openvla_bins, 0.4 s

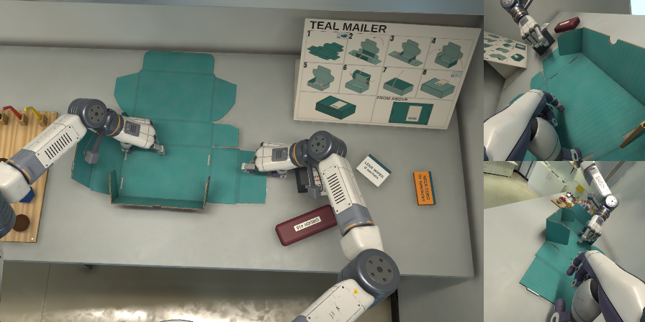R 52 33 1417, -21 32 93, -98 -14 -17, 28, tips 16 17 106, 16 76 107, 6 43 74, -10 40 66, -22 39 60. L -259 -26 1463, 0 34 94, -100 -6 2, 47, tips 16 -5 123, 15 -90 124, 6 -44 74, -10 -40 66, -21 -39 60. Base. Camera 2201, 0 -34 -94

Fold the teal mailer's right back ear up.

128 131 136 128 128 128 73 128 128 128 128 128 128 128 128 128 128 128 128 128 128 128 128 128 128 128 128 128 84 128 128 128 128 128 128 128 128 128 128 128 128 128 128 128 128 128 128
